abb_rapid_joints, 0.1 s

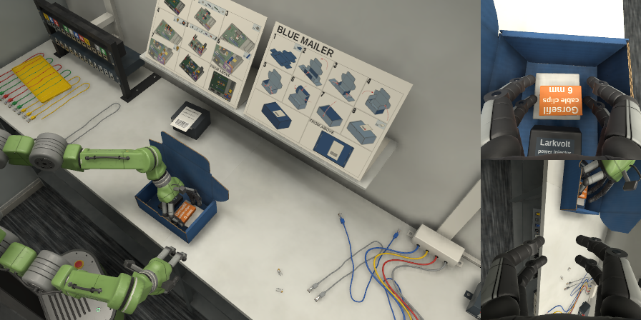R joints 54 -8 77 53 100 -144 -7, 470 -460 1020, 55 33 -77, 67 38 64, 48, tips 18 -32 147, 18 32 147, -18 32 146, -18 -32 147. L joints -34 34 40 17 40 -76 74, 609 -252 888, 21 -50 -84, -92 -39 0, 80, tips 18 48 147, 18 -48 147, -18 -48 146, -18 47 147. Torso joints 690. Base. Camera 383 -955 2168, 32 50 -81, 84 -54 0
T_ROB_R: MoveAbsJ [54.0,-8.1,76.9,53.5,100.2,-144.2,-6.7], vmax, fine, tool0;
T_ROB_R: g_MoveTo 48.0;
T_ROB_R: Set_thumb [18.5,-32.4,146.7];
T_ROB_R: Set_index [18.4,31.6,146.6];
T_ROB_R: Set_middle [-18.4,31.7,146.3];
T_ROB_R: Set_ring [-18.4,-31.9,146.8];
T_ROB_L: MoveAbsJ [-34.3,34.5,40.1,17.2,40.3,-76.0,74.4], vmax, fine, tool0;
T_ROB_L: g_MoveTo 79.9;
T_ROB_L: Set_thumb [18.3,48.0,146.6];
T_ROB_L: Set_index [18.4,-47.9,146.8];
T_ROB_L: Set_middle [-18.4,-48.3,146.4];
T_ROB_L: Set_ring [-18.4,47.4,146.8];
Set_torso [689.8];
Set_base [0.0,0.0,0.0];

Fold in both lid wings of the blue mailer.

T_ROB_R: MoveAbsJ [54.0,-8.2,77.0,53.5,100.3,-144.2,-6.7], vmax, fine, tool0;
T_ROB_R: Set_index [18.4,31.2,146.7];
T_ROB_R: Set_middle [-18.4,31.8,146.2];
T_ROB_R: Set_ring [-18.4,-31.3,146.7];
T_ROB_L: MoveAbsJ [-34.3,33.6,44.3,17.1,41.1,-79.7,76.8], vmax, fine, tool0;
T_ROB_L: g_MoveTo 79.8;
T_ROB_L: Set_thumb [18.3,47.0,146.6];
T_ROB_L: Set_index [18.4,-47.1,146.8];
T_ROB_L: Set_middle [-18.4,-46.6,146.5];
T_ROB_L: Set_ring [-18.4,46.1,146.8];
Set_base [0.1,-0.1,0.0];
